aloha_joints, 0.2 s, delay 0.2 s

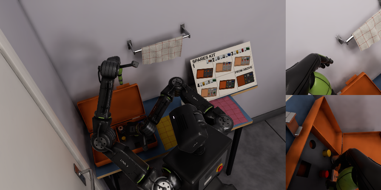R joints 104 7 -94 114 51 -89 56, 433 63 61, 41 -35 -84, 72 70 7, 16, tips 15 25 124, 16 69 126, 6 43 74, -10 40 66, -21 39 60. L joints 125 13 -51 63 80 -93 22, 481 16 470, 28 -20 -94, -77 54 -34, 96, tips 15 12 123, 21 -106 124, 4 -106 125, -13 -107 122, -28 -104 102. Torso joints 231. Base. Camera -311 444 1152, 60 -40 -69, -67 -73 -15
[2.184, 0.235, -0.890, 1.104, 1.399, -1.623, 0.386, 1.00, 0.015, 0.012, 0.123, 0.021, -0.106, 0.124, 0.004, -0.106, 0.125, -0.013, -0.107, 0.122, -0.028, -0.104, 0.102, 1.819, 0.116, -1.648, 1.997, 0.895, -1.558, 0.982, 0.17, 0.015, 0.025, 0.124, 0.016, 0.069, 0.126, 0.006, 0.043, 0.074, -0.010, 0.040, 0.066, -0.021, 0.039, 0.060, 0.231, 0.000, 0.000, 0.000]

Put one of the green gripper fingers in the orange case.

[2.187, 0.233, -0.890, 1.099, 1.399, -1.624, 0.383, 1.00, 0.015, 0.012, 0.123, 0.021, -0.106, 0.124, 0.004, -0.106, 0.125, -0.013, -0.107, 0.122, -0.028, -0.104, 0.102, 1.839, 0.351, -1.581, 2.152, 0.978, -1.415, 0.829, 0.17, 0.015, 0.025, 0.124, 0.016, 0.068, 0.126, 0.006, 0.043, 0.074, -0.010, 0.040, 0.065, -0.021, 0.039, 0.060, 0.230, 0.000, 0.000, 0.000]
